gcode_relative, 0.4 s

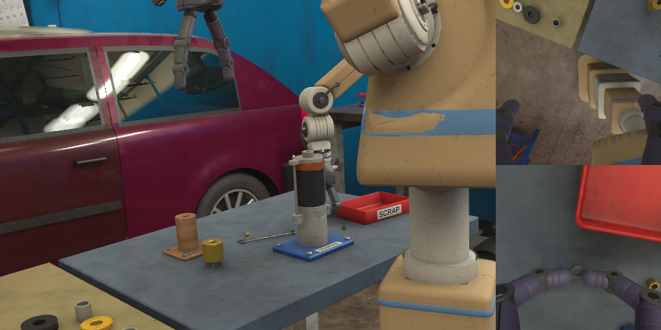R 358 -407 12, 0 0 -100, -92 40 0, 9, tips 0 -15 130, 0 11 130. L 301 239 426, 0 0 -100, 0 -100 0, 126, tips 0 75 146, 0 -74 147. Base. Camera -158 1050 470, 43 -88 -19, -90 -43 -7

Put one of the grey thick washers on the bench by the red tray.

T1 G91 G1 X0.4 Y1.2 Z-1.7 A0.0 B0.0 C0.0 S0.0
T2 G91 G1 X0.0 Y0.3 Z-0.1
